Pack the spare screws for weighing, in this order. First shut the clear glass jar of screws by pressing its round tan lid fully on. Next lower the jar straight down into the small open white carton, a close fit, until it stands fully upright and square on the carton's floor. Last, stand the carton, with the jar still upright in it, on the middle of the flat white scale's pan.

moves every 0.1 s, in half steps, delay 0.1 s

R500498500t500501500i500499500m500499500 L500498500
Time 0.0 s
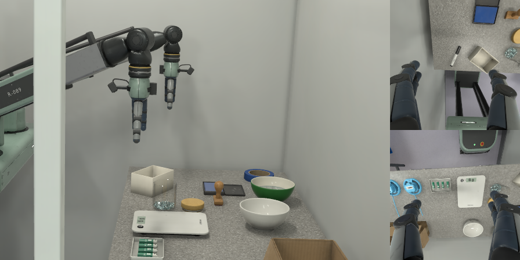C512 R464591652500600500497500600126t500425646i512574647m488574647e442541658 L482596800500600500503500400126t500575645i512426647m488426647e459544796

R510508515500498500500t500512500i500488500m500488500 L500498506
R525522538500494500500 L500498516
R543540568500488500500t500510499i500490499m500490499 L499498527
R558554591500480500500t500507499i500497499m500497499 L498500529
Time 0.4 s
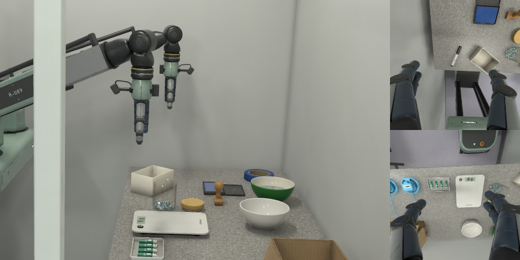C512 R468595657500600500495500600107t500437646i512561647m488561647e445543662 L482596802500600500503500400126t500575645i512426647m488426647e459544798

R567564608500474500500i500496500m500496500 L498500522
R572568616500472500500t500499501 L499498512
R575570617501470498500t500508502i500488501m500488501
R575570617501468498500t500500501i500498500m500498500 L499498502
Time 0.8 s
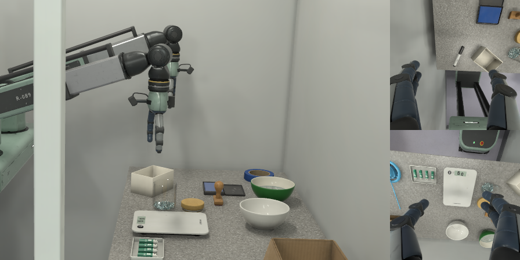C512 R480606675500600499479501598099t500441646i512556647m488556647e456552678 L482596805500600500503500400126t500575645i512426647m488426647e459544800

R575570617502466499500t500513501i500490501m500490501
R575570619502466501500t500498498i500504499m500504499
R573574616502468499500
R574578614501470498500i500506499m500506499
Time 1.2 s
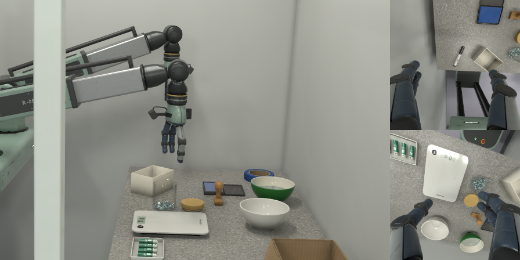C512 R492618695499600500461500592093t500444646i512554647m488554647e468562694 L482596805500600500503500400126t500575645i512426647m488426647e459544800

R566580606501474498500
R559578593501480498500t500499500
R547574576501486498500
R538568558
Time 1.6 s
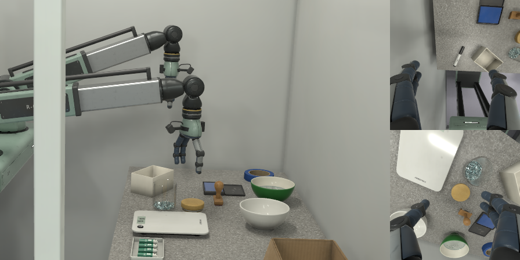C512 R503632711500600500449500586098t500442645i512557646m488557646e478573708 L482596805500600500503500400126t500575645i512426647m488426647e459544800

R525552538
hold
R502510507
hold
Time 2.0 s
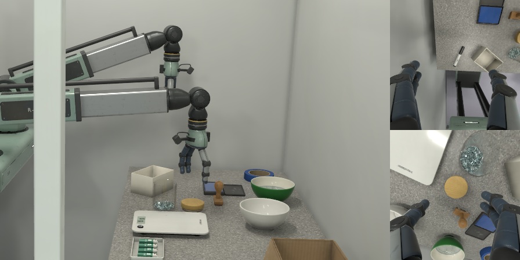C512 R506639716500600500448501585098t500441645i512557646m488557646e481579712 L482596805500600500503500400126t500575645i512426647m488426647e459544800

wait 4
R501496498 L498496499
hold
R499496498 L499496498
hold
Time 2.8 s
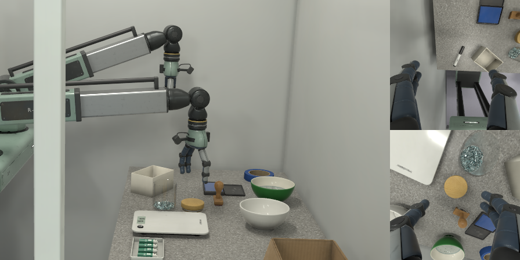C512 R506638716501600500448500585098t500441645i512557646m488557646e481579712 L482596805500600500503500400126t500575645i512426647m488426647e459544800

hold
L500498500
hold
R500502500
R498524501
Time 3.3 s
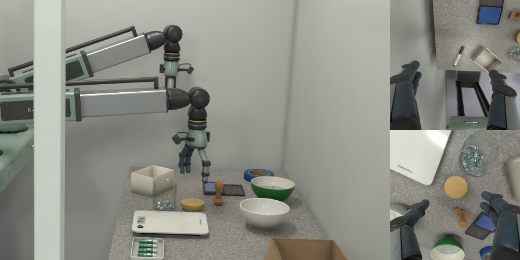C512 R506638716501600500448500585098t500441645i512557646m488557646e481579712 L482596805500600500503500400126t500575645i512426647m488426647e459544800

R496550501
R495572503
R496584501
R498580501
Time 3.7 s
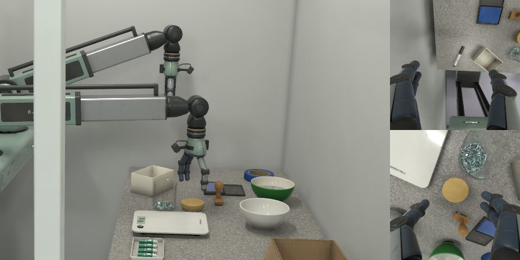C512 R506649717501600500448500585098t500441645i512557646m488557646e481588712 L482596805500600500503500400126t500575645i512426647m488426647e459544800

R498572499
R498558499
R498544499
R498528499
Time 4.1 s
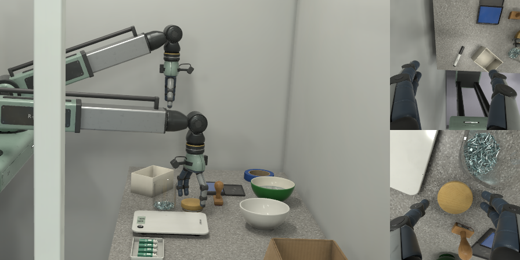C512 R505660717500600500448500585098t500441645i512557646m488557646e480597712 L482596805500600500503500400126t500575645i512426647m488426647e459544800

hold
hold
hold
Rt500502500i500498500m500498500
Rt500513500i500488500m500488500
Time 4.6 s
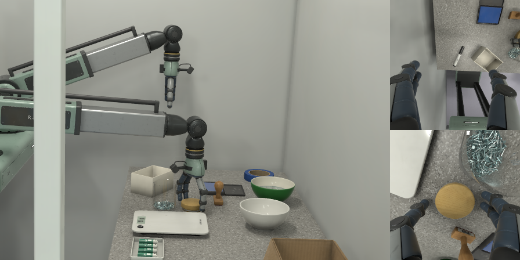C512 R505662717501600500448500585098t500442645i512557646m488557646e480599712 L482596805500600500503500400126t500575645i512426647m488426647e459544800

Ri500488500m500488500
Ri500488500m500488500
Rt500505500i500488500m500488500
Rt500503500i500488500m500488500
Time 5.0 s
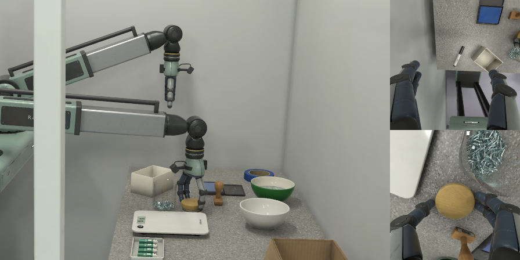C512 R505662717501600500448500585071t500454645i512542646m488543646e480599712 L482596805500600500503500400126t500575645i512426647m488426647e459544800

Rt500497500i500495500m500499500
Rt500502501m500497500
Rt500516499i500490499m500490499
Rt500528496i500482497m500479496
Rt500528495i500481496m500479496
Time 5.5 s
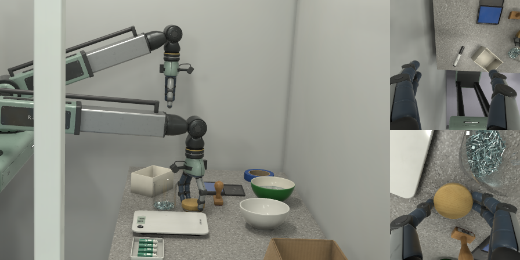C512 R505662717501600500448501585068t500454646i512539647m488539647e480599712 L482596805500600500503500400126t500575645i512426647m488426647e459544800

R500482500t500530494i500476495m500474495
R500458500t500530494
R500428500i500476495
R500404500
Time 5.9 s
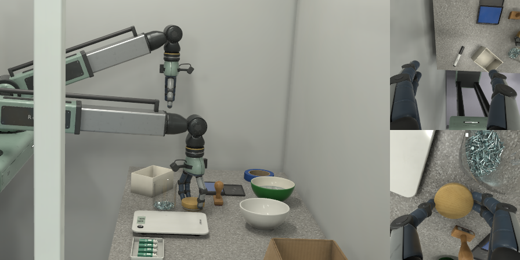C512 R505658717501600500448500585066t500455645i512538647m488539647e480594712 L482596805500600500503500400126t500575645i512426647m488426647e459544800

R496388499
R492380500
R467402499
R432440500
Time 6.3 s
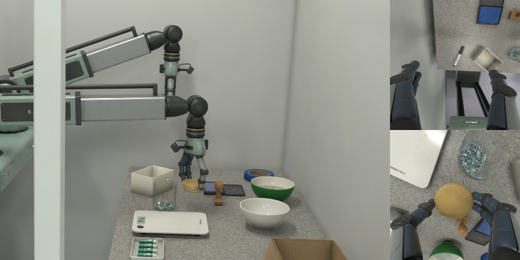C512 R505640717501600500448501585066t500455645i512538647m488539647e479579712 L482596805500600500503500400126t500575645i512426647m488426647e459544800

R409478499
R402500500
R415506499
R430508499
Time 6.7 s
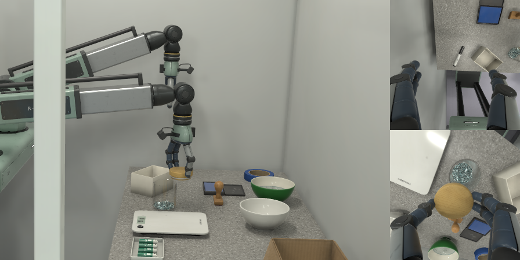C512 R491636717501600500448501585066t500455645i512538647m488539647e464577712 L482596805500600500503500400126t500575645i512426647m488426647e459544800

R451506499
hold
R490500499
hold
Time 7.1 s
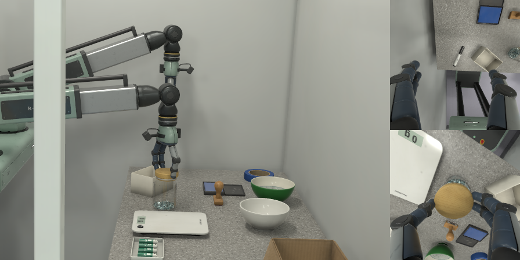C512 R483637716501600500448501585066t500455645i512538647m488539647e458578711 L482596805500600500503500400126t500575645i512426647m488426647e459544800

hold
R498510501
R496520505
R496528505
R497528503
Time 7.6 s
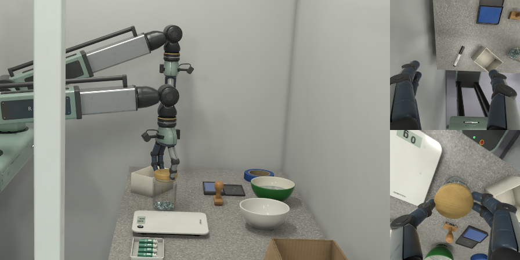C512 R482639717501600500448500585066t500455645i512538647m488539647e457580712 L482596805500600500503500400126t500575645i512426647m488426647e459544800

R498526499
R498524499
R500524500
R500524500
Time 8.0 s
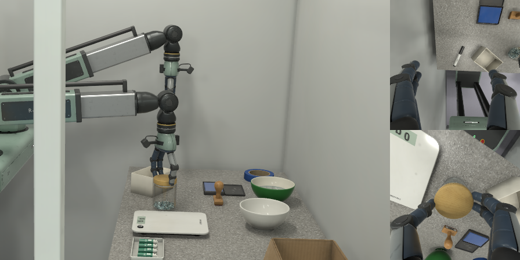C512 R482643717501600500448501585066t500455645i512538646m488539647e457583712 L482596805500600500503500400126t500575645i512426647m488426647e459544800

hold
hold
hold
hold
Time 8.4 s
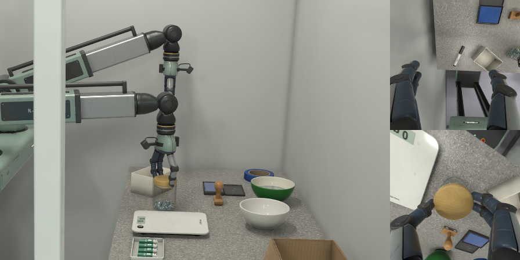C512 R482644717501600500448501585066t500455645i512537646m488538646e457584712 L482596805500600500503500400126t500575645i512426647m488426647e459544800

R499514498t500523497i500482497m500481497
R499510498t500508500i500494500m500493500
R501508498t500499500i500501500m500501500
Rt500497500i500503500m500503500
R501510496t500496500i500505500m500505500
R503512497t500490500i500515500m500514500
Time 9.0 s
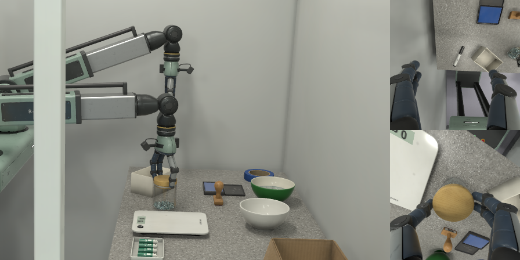C512 R482645717501600500448500585072t500452645i512540646m488541646e457585712 L482596805500600500503500400126t500575645i512426647m488426647e459544800

R503510497t500493500i500514500
Rt500498500i500509500m500508500
Ri500502500m500502500
R498500499
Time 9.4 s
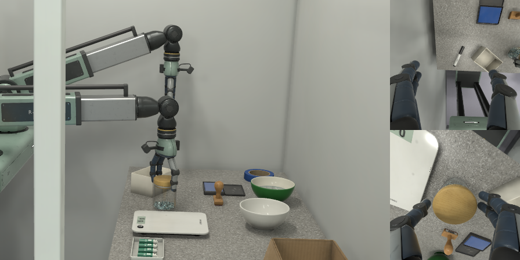C512 R483647717501600500448500585089t500446645i512553646m488553647e458586712 L482596805500600500503500400126t500575645i512426647m488426647e459544800

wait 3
Rt500507500i500494500m500494500
Rt500513500i500488500m500488500
Ri500488500m500488500
Ri500488500m500488500
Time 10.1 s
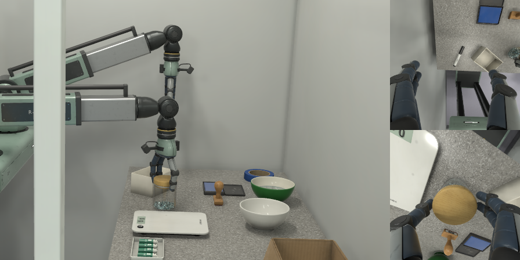C512 R483647717501600500448501585070t500456645i512543646m488544647e458586712 L482596805500600500503500400126t500575645i512426647m488426647e459544800

Rt500493500i500500501m500499500
Rt500502501i500496500m500494500
Rt500513499i500490499m500489499
Rt500521498i500484498m500483498
Ri500485498
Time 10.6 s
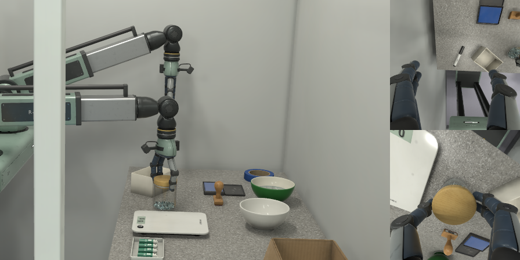C512 R482647717501600500448500585067t500456646i512539647m488541647e458586712 L482596805500600500503500400126t500575645i512426647m488426647e459544800

Rt500523496i500480496m500478496
R500494500
R501476498
R500452500i500481497
R499420504500498500500
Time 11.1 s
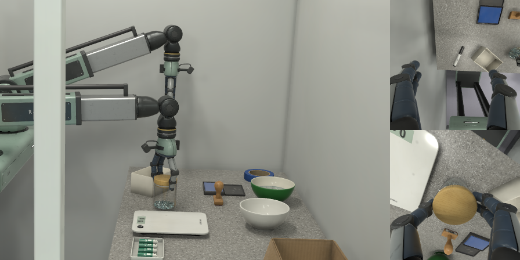C512 R483644717500600500448500585066t500456646i512538646m488540647e458584712 L482596805500600500503500400126t500575645i512426647m488426647e459544800

R496398513500494500500
R487394538500484500500
R480404565500472500500
R472434594500464500500
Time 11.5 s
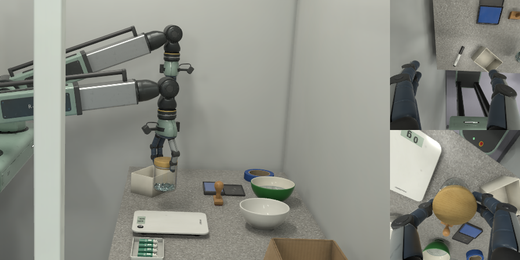C512 R481628722501600500441501581066t500456646i512538646m488540647e457571716 L482596805500600500503500400126t500575645i512426647m488426647e459544800

R469464612500458500500
R467488619500458500500
R467500619499460502500
R469504612501466502500
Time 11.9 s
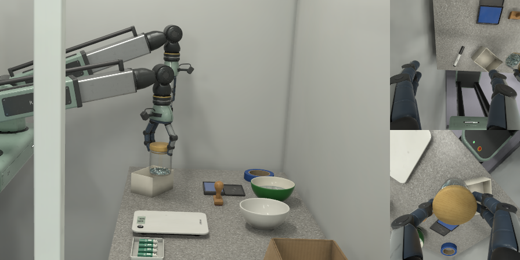C512 R476624741501600500424501565066t500456646i512538646m488540647e453568732 L482596805500600500503500400126t500575645i512426647m488426647e459544800

R472506600502472501500
R475504580502480501500
R480502563
R487498540
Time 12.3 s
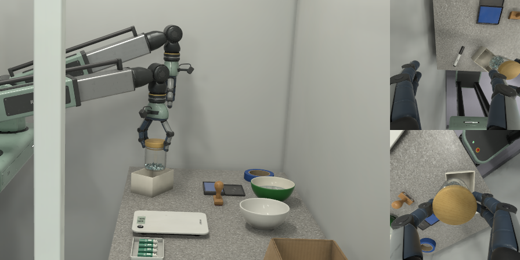C512 R472626756500600500416500554066t500456646i512538646m488540647e450569744 L482596805500600500503500400126t500575645i512426647m488426647e459544800

R495498519500498500500
R498496506
hold
hold
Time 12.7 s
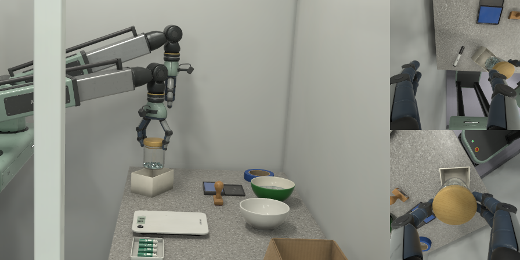C512 R471626759500600500415500553066t500456646i512538646m488540647e449569747 L482596805500600500503500400126t500575645i512426647m488426647e459544800

R498502501
R497508503
R497514503
R498518501
R498532499
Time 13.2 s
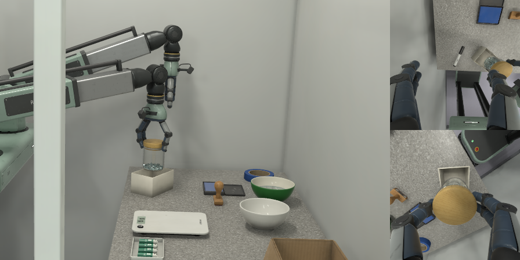C512 R471628759500600500415500553066t500456646i512538646m488540647e449571747 L482596805500600500503500400126t500575645i512426647m488426647e459544800

R498546499
R499558498
R501562498
R501558498
